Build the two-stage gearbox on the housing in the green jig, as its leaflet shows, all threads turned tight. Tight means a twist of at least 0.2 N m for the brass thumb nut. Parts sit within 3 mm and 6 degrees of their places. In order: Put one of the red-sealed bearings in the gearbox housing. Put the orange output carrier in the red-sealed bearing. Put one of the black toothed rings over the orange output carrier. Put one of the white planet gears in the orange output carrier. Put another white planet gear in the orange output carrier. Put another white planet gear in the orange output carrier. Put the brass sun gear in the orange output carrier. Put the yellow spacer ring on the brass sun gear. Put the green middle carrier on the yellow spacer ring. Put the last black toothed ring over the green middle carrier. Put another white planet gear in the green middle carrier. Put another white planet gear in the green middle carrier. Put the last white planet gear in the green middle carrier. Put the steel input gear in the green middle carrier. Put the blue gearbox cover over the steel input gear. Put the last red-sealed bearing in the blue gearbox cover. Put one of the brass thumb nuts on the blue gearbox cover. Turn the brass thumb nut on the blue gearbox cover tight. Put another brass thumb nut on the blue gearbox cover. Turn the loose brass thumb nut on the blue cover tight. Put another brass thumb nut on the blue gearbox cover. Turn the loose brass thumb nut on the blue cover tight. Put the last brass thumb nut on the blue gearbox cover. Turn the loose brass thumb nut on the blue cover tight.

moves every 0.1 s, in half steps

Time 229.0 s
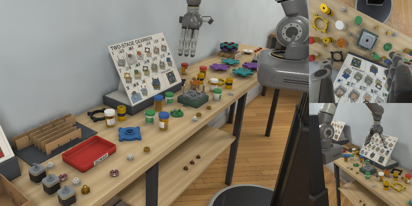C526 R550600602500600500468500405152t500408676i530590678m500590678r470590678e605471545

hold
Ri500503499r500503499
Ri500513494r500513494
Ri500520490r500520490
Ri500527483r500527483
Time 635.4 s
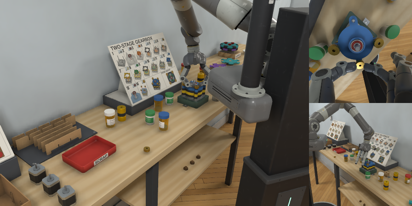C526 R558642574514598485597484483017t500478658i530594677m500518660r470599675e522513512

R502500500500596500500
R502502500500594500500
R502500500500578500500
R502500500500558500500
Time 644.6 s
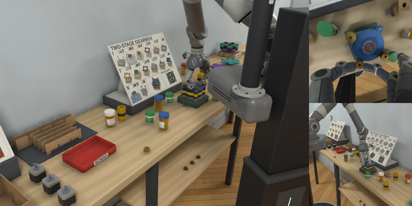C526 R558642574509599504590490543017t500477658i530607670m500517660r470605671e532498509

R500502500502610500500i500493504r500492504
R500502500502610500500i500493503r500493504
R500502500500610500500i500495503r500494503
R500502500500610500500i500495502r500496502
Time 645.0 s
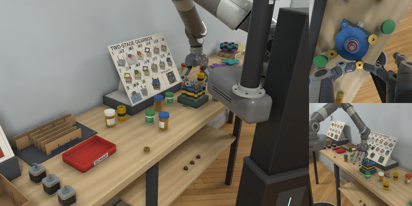C526 R558642574509599496592490461016t500477658i530599674m500517660r470597675e521510506

R500502500500606500500i500495502r500497501
R500502500500588500500
R500502502500566500500e482536501
R500502502500536500500
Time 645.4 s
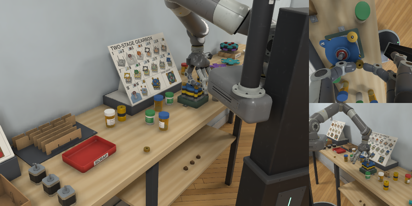C526 R558642574506599491554490416017t500477658i530595676m500517660r470595676e516519506

hold
hold
R500502502500498500500t500503499m500493497
R500502502500494500500t500501500m500498499
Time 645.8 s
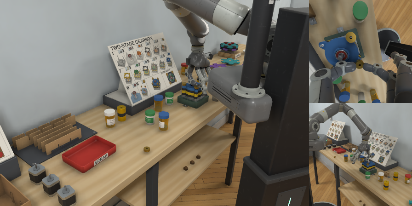C526 R558642574505599491552490415017t500477658i530595676m500517660r470595676e516520506

R500502502500484500500t500499500m500501500
R500502502500472500500t500498500m500502500
R502502502500442500500t500496500m500504500
R502502502500414500500t500496500
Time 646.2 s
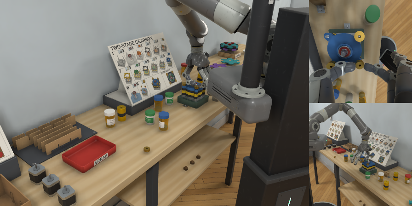C526 R558642574508599493578490438022t500474658i530595676m500520660r470595676e517517506

R500500500500404500500t500498500
R500498500500404500500t500501500i500514493m500503500r500514493
R502498500502404498500t500502500i500520489m500502500r500517491
R502500500502402500500i500520488r500517490
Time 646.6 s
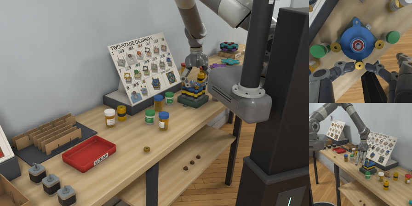C526 R559642574511599501599489509025t500474658i530610668m500522660r470608669e524507506

R500500500500404500500i500516489r500516489
R500498502500404500500i500510492r500513490e548454518
R500498500500404500500i500506495
R500500500500406500500
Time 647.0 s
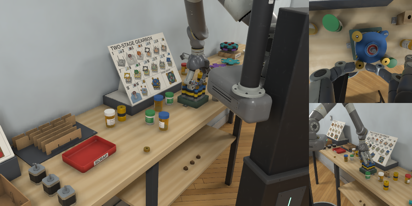C526 R558642575507599508566489574024t500475658i530623659m500523660r470620661e535496511

R500500500500422500500
R500498500500444500500i500501499
R498498500500470500500
R500500500r500503497
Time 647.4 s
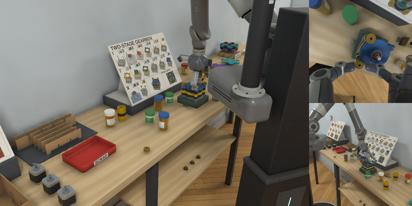C526 R558642575504599510536489593024t500475658i530624658m500523660r470620661e545490515

R500500500500500500500
Rr500505496
Rt500504500i500501499m500495500r500506495
Rt500505500
Rt500500501m500495500
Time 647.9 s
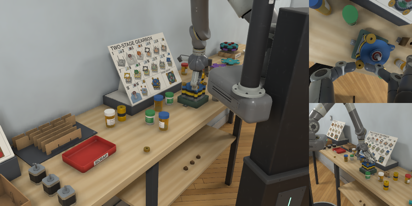C526 R558642575504599510536489593019t500477658i530625657m500519660r470623658e545490515

Rt500499500m500495500
Rm500499500
Rt500502498i500498502m500497498r500499500
Rt500504498i500493506m500496497r500496503
